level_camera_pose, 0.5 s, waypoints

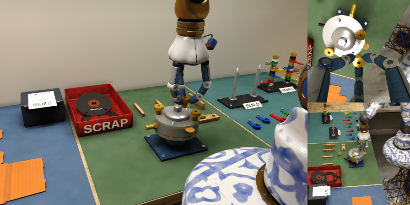R 83 262 602, 1 100 0, 26 0 -96, 19, tips 0 -17 146, 15 9 146, -15 9 146. Base. Camera 429, 1 42 91, 100 -3 0
R521565401501600500526500404019t500500500i500500500m500500500 B500500500

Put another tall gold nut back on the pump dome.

R515572401500600500575500434004t500510496i488493494m513492493
